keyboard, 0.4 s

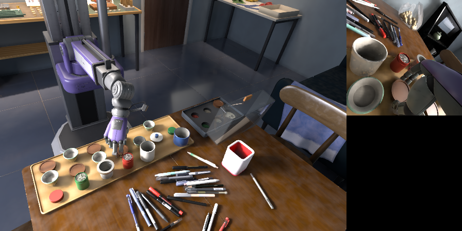R -138 659 553, 0 100 0, -11 0 -99, 47, tips 15 15 122, 24 77 123, 6 77 123, -9 30 75, -17 31 66. Base. Camera 682, 7 64 76, 99 -10 0

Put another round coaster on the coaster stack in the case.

> d27 r52 w21 x15 thumb 0 1 0 index 0 -1 0 middle 0 -1 0 ring 0 -1 -5 little 1 -1 -7
